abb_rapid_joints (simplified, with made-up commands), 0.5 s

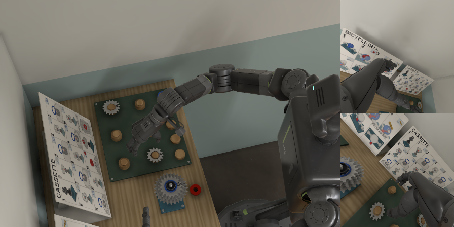R joints 49 33 -40 104 46 -83 17, 519 -158 150, 1 -1 -100, 88 47 0, 78, tips 15 0 124, 24 93 125, 6 93 125, -10 40 66, -22 39 59. L joints 54 36 -5 103 60 -90 95, 553 217 415, 34 -88 -34, -80 -46 39, 96, tips 15 12 123, 21 -106 124, 4 -106 125, -13 -107 122, -28 -104 102. Torso joints 367. Base. Camera 468 662 1703, -2 -52 -85, -100 2 1
T_ROB_R: MoveAbsJ [49.2,33.0,-40.1,103.5,46.3,-83.2,16.7], v10, fine, tool0;
T_ROB_R: g_MoveTo 78.3;
T_ROB_R: Set_thumb [14.8,-0.3,124.1];
T_ROB_R: Set_index [24.1,92.6,125.1];
T_ROB_R: Set_middle [6.4,93.4,125.5];
T_ROB_R: Set_ring [-9.6,39.9,65.8];
T_ROB_R: Set_little [-21.6,39.1,59.2];
T_ROB_L: MoveAbsJ [54.2,35.6,-5.1,103.2,60.5,-89.9,94.7], v10, fine, tool0;
T_ROB_L: g_MoveTo 96.0;
T_ROB_L: Set_thumb [15.0,12.0,123.1];
T_ROB_L: Set_index [21.1,-105.6,124.2];
T_ROB_L: Set_middle [4.0,-106.2,125.3];
T_ROB_L: Set_ring [-12.6,-106.9,121.5];
T_ROB_L: Set_little [-28.2,-104.4,102.2];
Set_torso [366.9];
Set_base [0.0,0.0,0.0];

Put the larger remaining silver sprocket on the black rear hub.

T_ROB_R: MoveAbsJ [48.9,38.3,-36.7,86.8,50.2,-72.0,5.7], v300, fine, tool0;
T_ROB_R: g_MoveTo 78.1;
T_ROB_R: Set_thumb [14.8,-0.2,124.2];
T_ROB_R: Set_index [24.0,92.8,125.0];
T_ROB_R: Set_middle [6.3,92.9,125.4];
T_ROB_R: Set_ring [-9.7,39.8,65.8];
T_ROB_R: Set_little [-21.5,39.1,59.3];
T_ROB_L: MoveAbsJ [54.0,35.7,-5.0,103.2,60.5,-89.8,94.6], v10, fine, tool0;
Set_base [-0.1,0.2,0.0];
